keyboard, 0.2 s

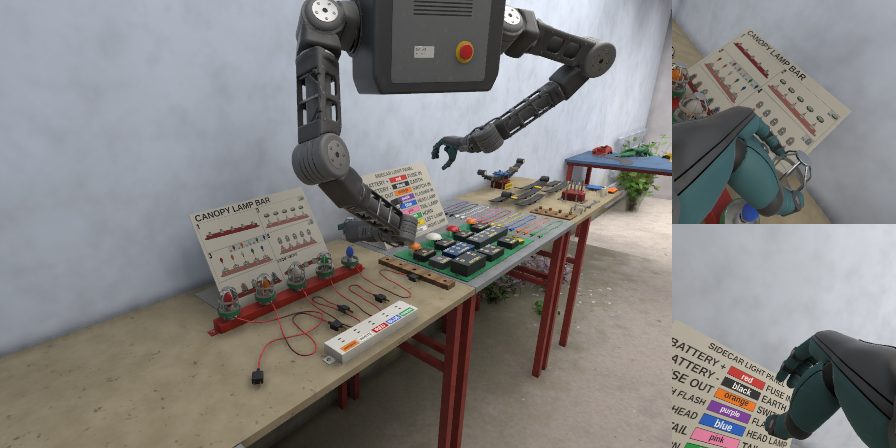R 376 262 1454, -27 82 51, -39 -58 72, 42, tips 15 18 124, 24 75 126, 6 75 125, -10 40 66. L 37 421 1197, -19 32 93, 98 1 20, 29, tips 16 -17 124, 16 -77 125, 6 -45 63, -10 -44 56. Base. Camera 588, -1 32 95, 100 2 0

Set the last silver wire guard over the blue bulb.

R> x1 L> a1 f14 w1 x15
